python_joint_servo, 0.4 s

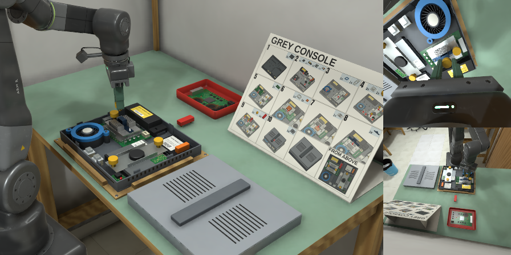R joints -19 16 96 0 68 -130, 448 68 98, 0 1 -100, 51 86 1, 23. Torso joints 300. Base. Camera -286 -892 734, 63 58 -52, 68 -73 0
arm.servo_j([-0.334, 0.279, 1.670, 0.008, 1.186, -2.271])
arm.gripper.move(0.023)
torso.move(0.300)
base.move(0.000, 0.000, 0.000)

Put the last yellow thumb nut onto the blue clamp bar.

arm.servo_j([-0.225, 0.284, 1.732, 0.004, 1.124, -2.819])
arm.gripper.move(0.000)
